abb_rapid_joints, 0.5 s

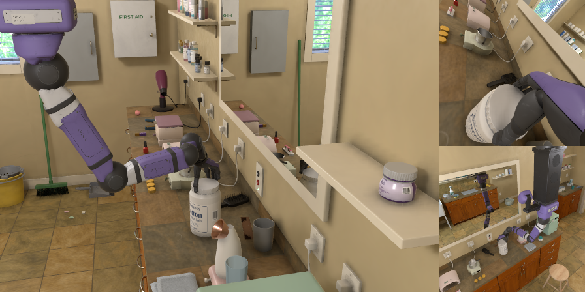R joints 78 18 88 -58 -64 25, 256 -476 203, 1 1 -100, 76 -65 0, 93, tips 14 -11 121, 22 103 119, 4 104 122, -12 101 120, -28 93 103. Torso joints 602. Base. Camera -1255 -186 925, 91 -21 -35, -23 -97 0
MoveAbsJ [77.9,17.8,88.1,-58.3,-63.8,24.6], vmax, fine, tool0;
g_MoveTo 93.1;
Set_thumb [14.0,-11.4,121.2];
Set_index [21.6,103.3,119.1];
Set_middle [4.1,103.9,122.2];
Set_ring [-12.3,101.2,119.5];
Set_little [-27.6,92.8,102.8];
Set_torso [602.2];
Set_base [0.0,0.0,0.0];

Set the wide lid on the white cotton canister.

MoveAbsJ [70.0,11.6,94.2,-25.0,-69.0,12.5], vmax, fine, tool0;
g_MoveTo 85.0;
Set_thumb [17.3,35.8,119.6];
Set_index [20.7,71.3,123.1];
Set_middle [4.6,84.0,123.2];
Set_ring [-12.3,94.4,121.4];
Set_little [-27.6,92.9,102.9];
Set_base [-0.2,0.0,0.0];
